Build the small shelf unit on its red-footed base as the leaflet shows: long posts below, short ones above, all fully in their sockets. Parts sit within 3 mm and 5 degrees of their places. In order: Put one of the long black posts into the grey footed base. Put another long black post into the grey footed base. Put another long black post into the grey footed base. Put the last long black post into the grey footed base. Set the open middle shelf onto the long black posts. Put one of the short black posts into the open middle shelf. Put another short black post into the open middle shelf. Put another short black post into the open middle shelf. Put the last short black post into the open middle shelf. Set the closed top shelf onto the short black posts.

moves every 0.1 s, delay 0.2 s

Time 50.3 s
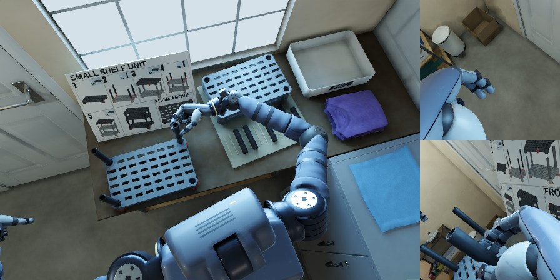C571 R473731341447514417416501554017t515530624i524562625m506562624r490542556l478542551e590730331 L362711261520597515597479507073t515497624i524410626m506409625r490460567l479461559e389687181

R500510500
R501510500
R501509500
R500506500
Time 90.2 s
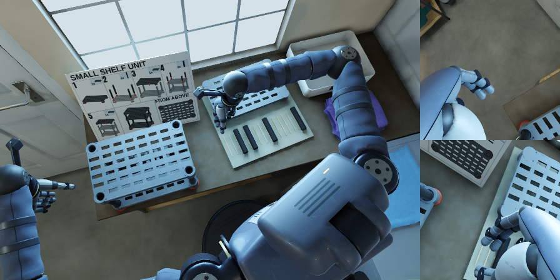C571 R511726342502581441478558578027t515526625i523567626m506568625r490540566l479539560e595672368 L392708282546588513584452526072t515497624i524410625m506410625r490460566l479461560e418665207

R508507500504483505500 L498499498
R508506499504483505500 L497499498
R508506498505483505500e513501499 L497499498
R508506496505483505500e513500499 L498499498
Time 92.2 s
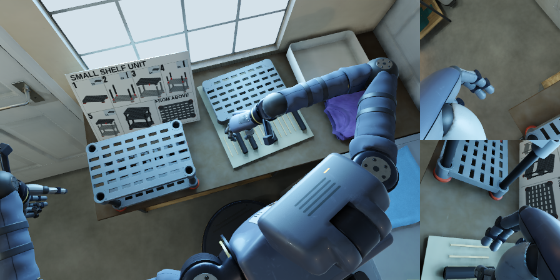C571 R529739337511599494401511502027t515526625i523567626m506568625r490540566l479539560e624678362 L387706279545588514584453526072t515497624i524410625m506410625r490460566l479461560e419665205

R509507495506483506500 L499498498
R509511495505484505500 L497498497
R508522495504486505500 L493497495
R506531496503489504500 L490496493
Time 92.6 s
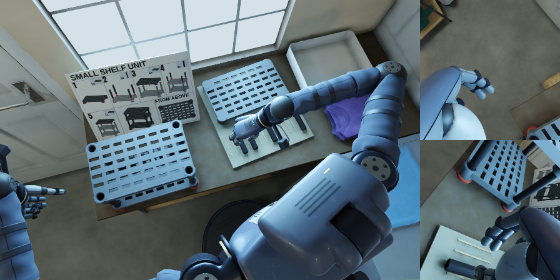C571 R533742335501600506403503474027t515526625i523567626m506568625r490540566l479539560e631679359 L386706278545588514584453526072t515497624i524410625m506410625r490460566l479461560e419665205

R504531499502494502500 L490496493
R501523500 L493497494500499501500
R500512500 L496498497
L499499499500500500500
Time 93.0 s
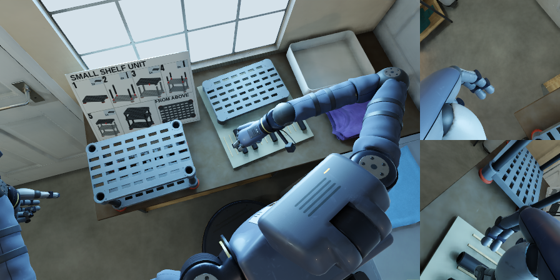C571 R535753333496599509408500462027t515526625i523567626m506568625r490540566l479539560e633683357 L383704276545588514584452526072t515497624i524410625m506410625r490460566l479461560e419665205

hold
hold
R500506500
R500512500
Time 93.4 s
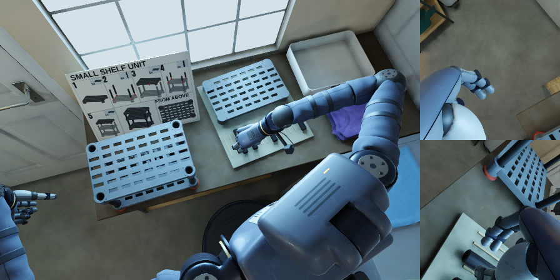C571 R535756333496599510408500462027t515526625i523567626m506568625r490540566l479539560e632685357 L382704275545588514584453526072t515497624i524410625m506410625r490460566l479461560e419665204

R500517500
R500517500
R501514500
R501509500
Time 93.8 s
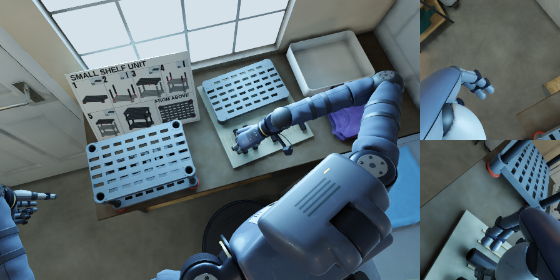C571 R535760334496599510407500462027t515526625i523567626m506568625r490540566l479539560e631687357 L382704275545588514584453526072t515497624i524410625m506410625r490460566l479461560e419665204

hold
R500501500
hold
Rt500506500i501494500m500495500
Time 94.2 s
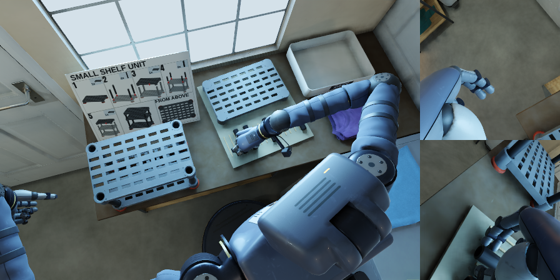C571 R535764333496599509407500462027t515526625i523567626m506568625r490540566l479539560e631689357 L382704275545588514584453526072t515497624i524410625m506410625r490460566l479461560e419665204

hold
Rt500506500i500493500m500495500
Rt500500499i500497500m500495500
Rt500504499i499496499m500498499
Rt501510497i499494498m500497498r500501498l500500499
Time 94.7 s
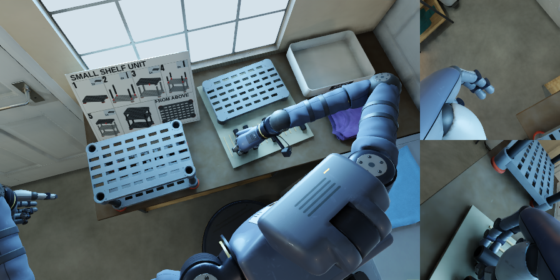C571 R535764333496599509407500462019t515529625i524563626m506564626r490540566l479539560e631689357 L382704275545588514584453526072t515497624i524410625m506410625r490460566l479461560e419665204

Rt501516496i499492497m500495497r500500497l500500497
Rt501517495i499491497l501500497
R501501500m499494498r500500497
Ri498491497r500500497l501501498 L500500501
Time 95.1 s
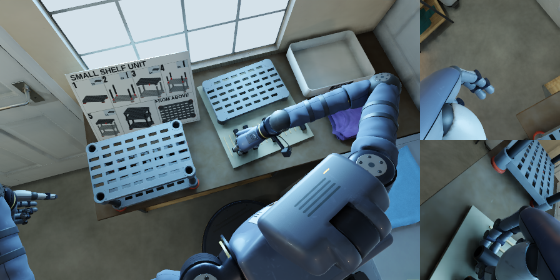C571 R535764333496599509407500462017t515530624i524562626m507563625r490540564l478539558e631689357 L382704275545588514584453526072t515497624i524410625m506410625r490460566l479461560e419665204

Rl501500498
Rr500500497l500500498 L500500500
Rl500500498
R500496500e499495502
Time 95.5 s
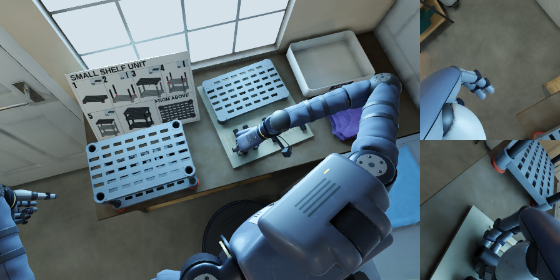C571 R535764333496599510407500462017t515531624i524562626m506563625r490540561l479540555e631689357 L382704275545588514584453526072t515497624i524410625m506410625r490460566l479461560e419665205

R500487501r500501498l500501498
R498474501499500500500
R495461501497502501500
R490452503494504501500m500493497r500501498l500501499
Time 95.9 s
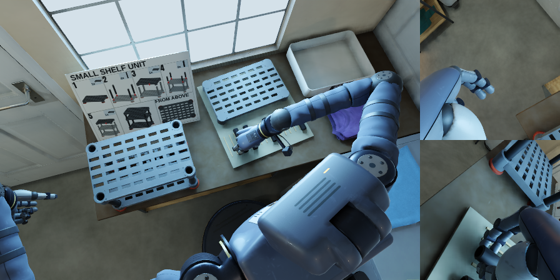C571 R535761334496599509407500462017t515531624i524562626m506563625r490540558l479540553e631687357 L382704275545588514584453526072t515497624i524410625m506410625r490460566l479461560e419665204

R486448504490505502500
R484448505488506502500
R483448506488507502500t502515496r499502499 L500500500
R482449506488507502500e494483505
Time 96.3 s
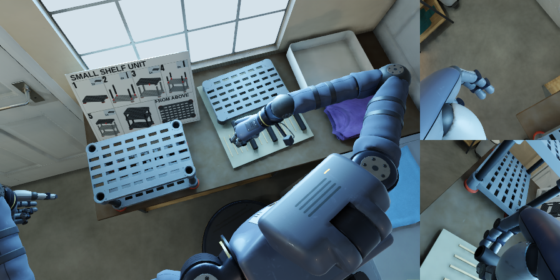C571 R529738335494600497405493469016t515531624i524562626m506563625r490542556l478542551e632678359 L382704275545588514584453526072t515497624i524410625m506410625r490460566l479461560e419665204

R481449505487507503500e491484505
R477451504487507503500e488485507
R473454503486508503500 Le500498501
R467459502485509503500
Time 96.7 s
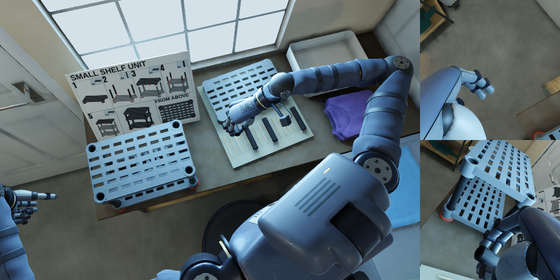C571 R522719336490598482403486480017t515531624i524562626m506563625r490543556l478542551e630672360 L382704275545588514584453526072t515497624i524410625m506410625r490460566l479461560e419665204

R462464501484509503500
R459471499483509503500
R456476497483510504500
R453483495484510504500
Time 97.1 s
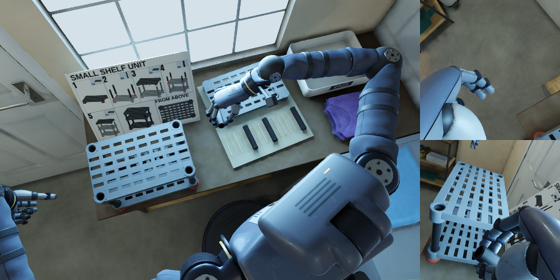C571 R507701336482591462402479496017t515531624i524562626m506563625r490543556l478542551e620668364 L382704275545588514584453526072t515497624i524410625m506410625r490460566l479461560e419665204

R451488494484510504500
R449492493484509503500
R448494493484509503500e459502503
R448495493484510504500
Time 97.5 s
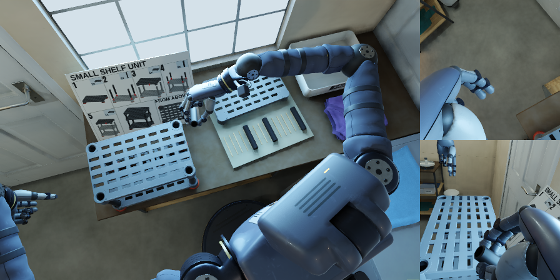C571 R487694333472578445404476515017t515531624i524562626m506563625r490543556l478542551e605669367 L382704275545588514584453526072t515497624i524410625m506410625r490460566l479461560e419665204

R448495492485510504500
R448494492485510504500
R448495492484510504500
R448496492484510504500
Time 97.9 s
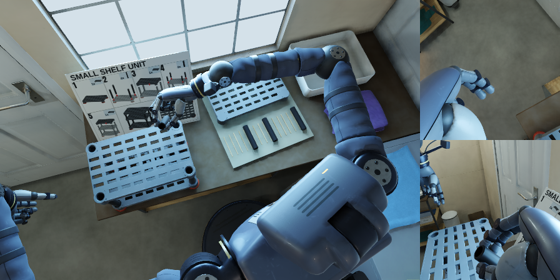C571 R464691329461562432408478533017t515531624i524562626m506563625r490543556l478542551e586671367 L382704275545588514584453526072t515497624i524410625m506410625r490460566l479461560e419665204

R448496492484510503500e457491488
R448495492484510503500e455488484
R448495492485511504500e455489482
R448496491485511504500e454491477
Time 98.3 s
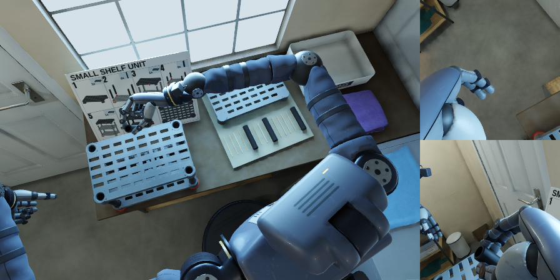C571 R441688325449543426415484550017t515531624i524562626m506563625r490543556l478542551e568671363 L382704275545588514584453526072t515497624i524410625m506410625r490460566l479461560e419665204

R448496491484510504500
R450499493485509503500
R453505494486509503500e459513467
R465513496490507502500
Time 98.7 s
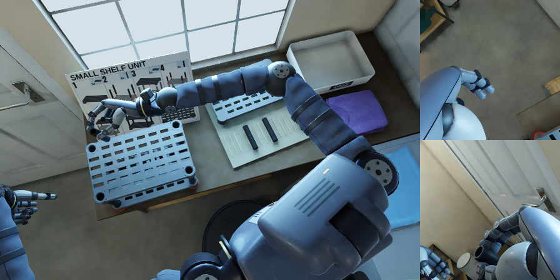C571 R419685321436522426423494564017t515531624i524562626m506563625r490543556l478542551e549670354 L382704275545588514584453526072t515497624i524410625m506410625r490460566l479461560e419665204

R482518499495504501500
R495516502
R500508502
hold
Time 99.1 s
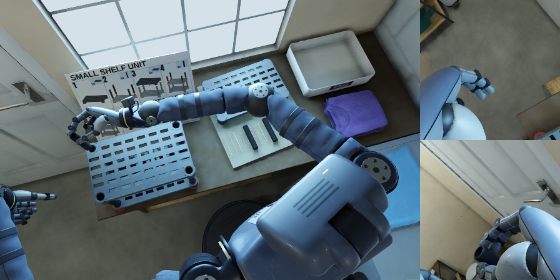C571 R406690319431512429428500570017t515531624i524562626m506563625r490543556l478542551e537679343 L382704275545588514584453526072t515497624i524410625m506410625r490460566l479461560e419665204

hold
R500500500500501500500
hold
hold
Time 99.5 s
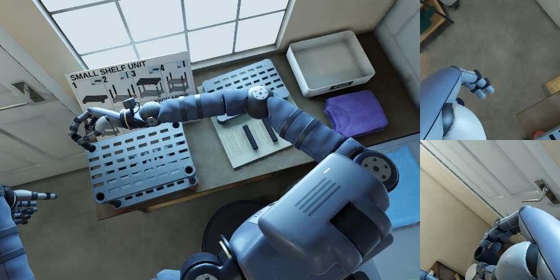C571 R406691319430512429429500570017t515531624i524562626m506563625r490543556l478542551e536682342 L382704275545588514584453526072t515497624i524410625m506410625r490460566l479461560e419665204

hold
hold
hold
hold
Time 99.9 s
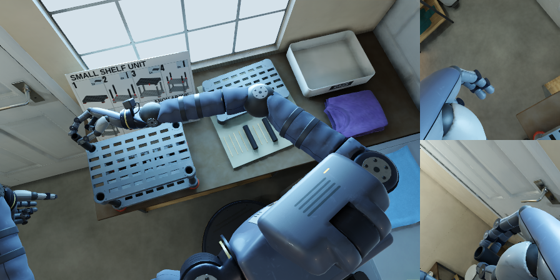C571 R406691320430512430429500571017t515531624i524562626m506563625r490543556l478542551e536679342 L382704275545588514584453526072t515497624i524410625m506410625r490460566l479461560e419665204

R501499499
hold
Rt503515496m500494498l500500499
hold
hold
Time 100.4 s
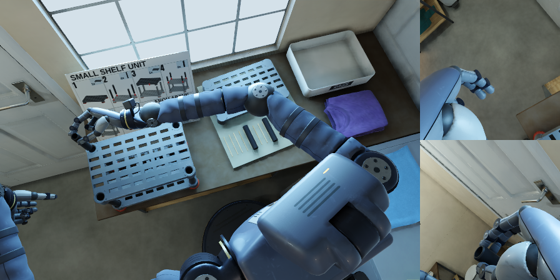C571 R407690319430512430429500571017t515531624i524562626m506563625r490543556l478542551e536678342 L382704275545588514584453526072t515497624i524410625m506410625r490460566l479461560e419665204

R500502501
R501504501500499499500
R501506501
R501506501500500499500
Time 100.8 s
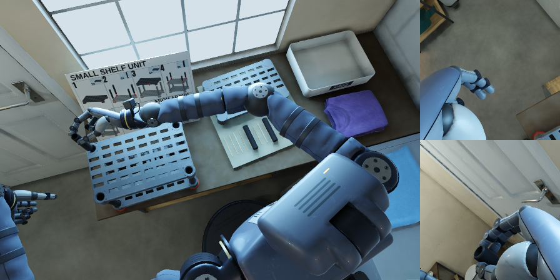C571 R407691319430512430429500571017t515530625i524562626m506562625r490543556l478542551e536679342 L382704275545588514584453526072t515497624i524410625m506410625r490460566l479461560e419665204

R501507500
R501508500
R501510500
R500510500
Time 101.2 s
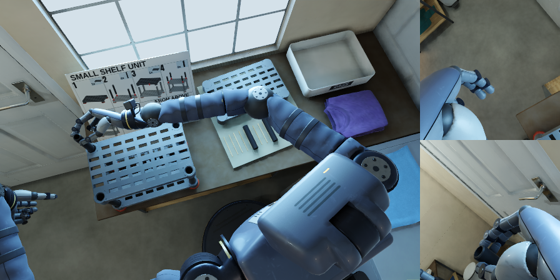C571 R407694320431513429429501570017t515530625i524562626m506562625r490543556l478542550e537683342 L382704275545588514584453526072t515497624i524410625m506410625r490460566l479461560e419665204

R500509500
R500507500
hold
hold
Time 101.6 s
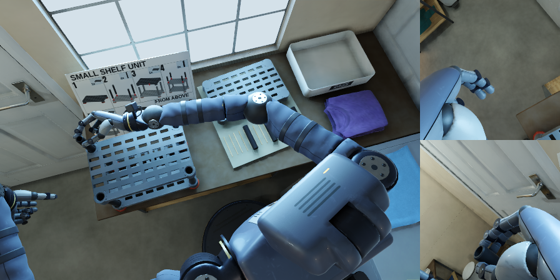C571 R407698320431513429429501570017t515530625i524562626m506563625r490543556l478542550e537689340 L382704275545588514584453526072t515497624i524410625m506410625r490460566l479461560e419665204

hold
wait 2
Rt501508498i499496499m500497499
R501500500t499500500i500499500m500499500
R501499500t500499500i500502500m500502500
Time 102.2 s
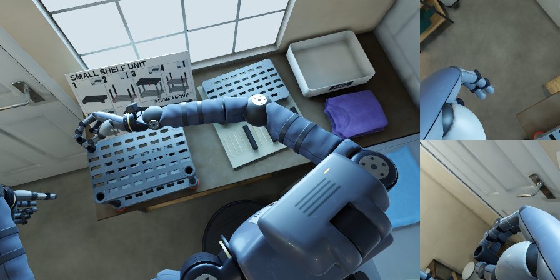C571 R407698320431513429429501570017t516530625i524562626m507563625r490543556l478542550e537690340 L382704275545588514584453526072t515497624i524410625m506410625r490460566l479461560e419665204

R501498501t500497500i500503500m500503500
R505496506t500497500i500504500m500504500
R512492512t500501500i500499500m500499500
R524487519501499500500t500498500i500503500m500502500r500499502l500499501
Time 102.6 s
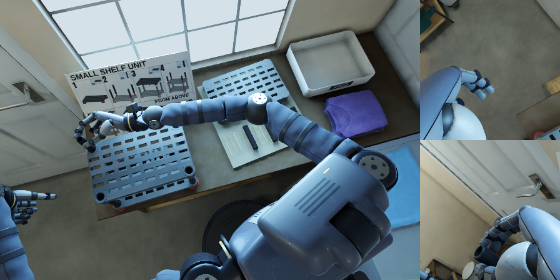C571 R407698320431513429429501570022t516528625i524565626m507565625r490543556l478542550e537689340 L382704275545588514584453526072t515497624i524410625m506410625r490460566l479461560e419665204

R534485522503498499500r500498506l501498505
R543491520508495498500r500498504l501499504e539486532
R549500513513492497500r500499507l501499506e544501528
R551506508515490497500r500499505e546512523
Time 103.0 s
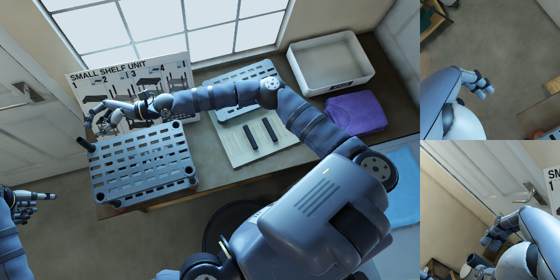C571 R420693329433518428427498568027t515526625i524568626m507568625r490541560l478540554e550681353 L382704275545588514584453526072t515497624i524410625m506410625r490460566l479461560e419665204

R551508506516490497500l501499504
R550509505517490497500r500500502l500500502
R550509505517490497500r500500501
R550508505516489497500
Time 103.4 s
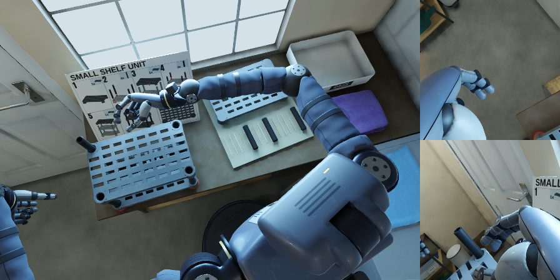C571 R439697332442535426419489558028t515525625i524568626m507568625r490540565l479539559e564683360 L382704275545588514584453526072t515497624i524410625m506410625r490460566l479461560e419665204

R551509505516489497500
R551509505516490497500e540501506
R550509505516490497500e540495505
R550509505516489497500
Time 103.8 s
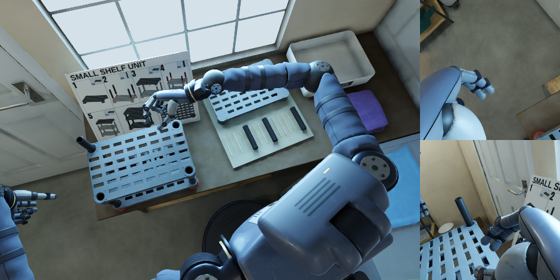C571 R464702335456557431411480541028t515525625i524568626m507568625r490540566l478539559e586685366 L382704275545588514584453526072t515497624i524410625m506410625r490460566l479461560e419665204

R550510504516489497500
R549510504517490497500
R548511504517490496500
R547513503516490496500
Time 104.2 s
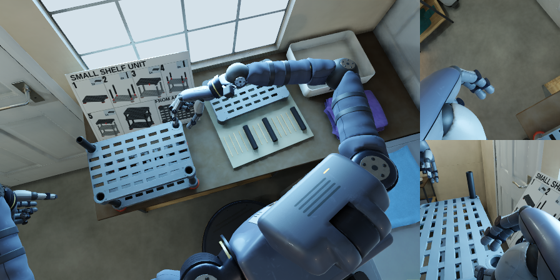C571 R482706337466572439406477525028t515525625i524568626m507568625r490540566l478539559e599684366 L382704275545588514584453526072t515497624i524410625m506410625r490460566l479461560e419665204

R546515502516490496500e535493494
R545517502516490497500e534494492
R543518501516490497500e532495491
R542520499516490496500e530496490
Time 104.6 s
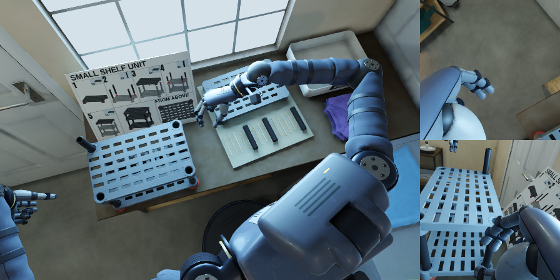C571 R503712339477586454403478507028t515525625i524568626m507568625r490540566l478539559e615682364 L382704275545588514584453526072t515497624i524410625m506410625r490460566l479461560e419665204

R540522499516490496500e530497489
R539524498516490496500e527498488
R538526497516490496500e527499487
R536527496516490497500e524497487
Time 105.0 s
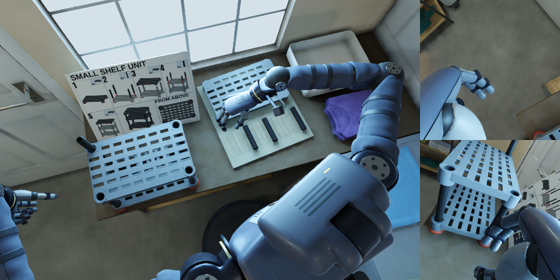C571 R520722340486595474402483488028t515525625i524568626m507568625r490540566l478539559e628680360 L382704275545588514584453526072t515497624i524410625m506410625r490460566l479461560e419665204

R534530495515491497500
R532533494515491497500
R530537493515491496500
R523541495511493497500
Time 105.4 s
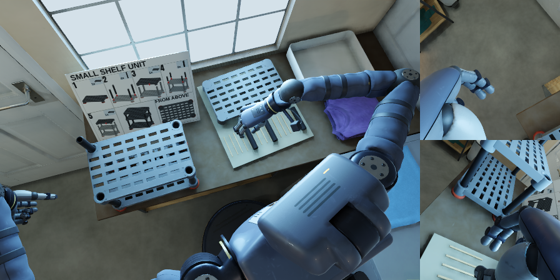C571 R536734339493600495404492472028t515525625i524568626m507568625r490540566l478539559e639679354 L382704275545588514584453526072t515497624i524410625m506410625r490460566l479461560e419665204

R514542497507496498500
R507534499504498499500
R502523499
R500512500
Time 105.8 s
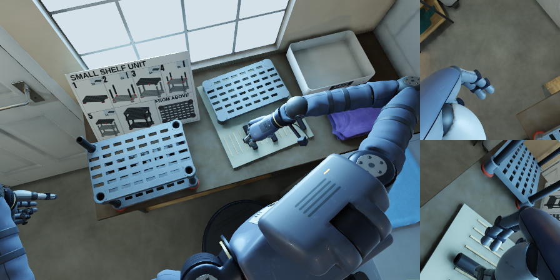C571 R545751338496600509407500463028t515525625i524568626m507568625r490540566l478539559e644682350 L382704275545588514584453526072t515497624i524410625m506410625r490460566l479461560e419665204

hold
hold
hold
R500506499
R500512499
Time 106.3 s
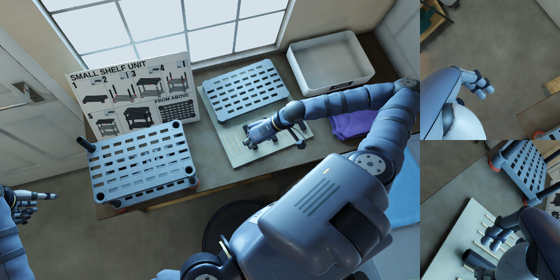C571 R545756338496599510407500462028t515525625i524568626m507568625r490540566l478539559e644685350 L382704275545588514584453526072t515497624i524410625m506410625r490460566l479461560e419665204

R500516499
R500516500
R500514500
R500509500
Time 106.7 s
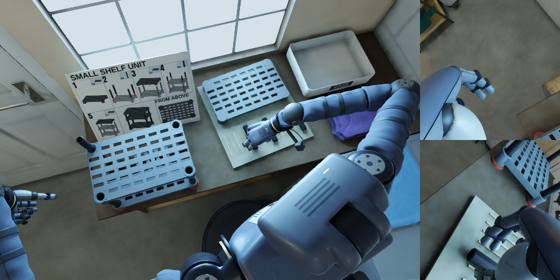C571 R545760337496599510407500462028t515525625i524568626m507568625r490540566l478539559e643687350 L382704275545588514584453526072t515497624i524410625m506410625r490460566l479461560e419665204

R500505500
hold
hold
Rt500506500i500494500m500496500
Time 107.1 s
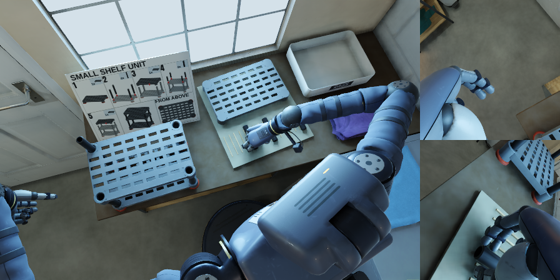C571 R545764337496599510407500462027t515525625i524568626m507568625r490540566l478539559e642689350 L382704275545588514584453526072t515497624i524410625m506410625r490460566l479461560e419665204

Rm500495500
Rt500506500i500493500m500495500
Rt500500499i500493499m500495500
Rt500504499i499497499m500499500
Rt500510497i499496498m499498498r500500499l501500499
